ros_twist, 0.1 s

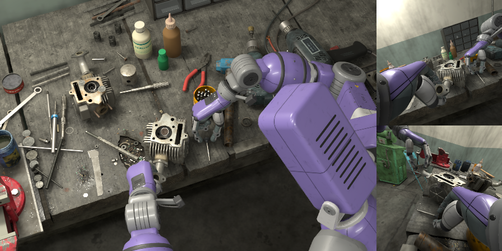R 511 -183 18, -12 32 -94, 84 53 7, 9, tips 15 30 124, 15 66 125, 6 43 74, -10 40 66. L 562 17 80, 0 -44 -90, -72 62 -31, 24, tips 15 -25 124, 21 -65 126, 4 -64 125, -12 -60 122. Camera 105 655 1464, 27 -49 -83, -90 -43 -4

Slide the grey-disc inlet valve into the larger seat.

right_twist: {linear: {x: 0.000, y: 0.001, z: 0.005}, angular: {x: 0.00, y: 0.00, z: 0.00}}
right_gripper: {position: 0.004}
right_thumb: {thumb_x: 0.000, thumb_y: 0.000, thumb_z: 0.000}
right_index: {index_x: 0.000, index_y: 0.000, index_z: 0.000}
right_middle: {middle_x: 0.000, middle_y: 0.000, middle_z: 0.000}
right_ring: {ring_x: 0.000, ring_y: 0.000, ring_z: 0.000}
left_twist: {linear: {x: 0.000, y: 0.000, z: 0.000}, angular: {x: 0.00, y: 0.00, z: 0.00}}
left_gripper: {position: 0.010}
left_thumb: {thumb_x: 0.000, thumb_y: 0.000, thumb_z: 0.000}
left_index: {index_x: 0.000, index_y: 0.000, index_z: 0.000}
left_middle: {middle_x: 0.000, middle_y: 0.000, middle_z: 0.000}
left_ring: {ring_x: 0.000, ring_y: 0.000, ring_z: 0.000}
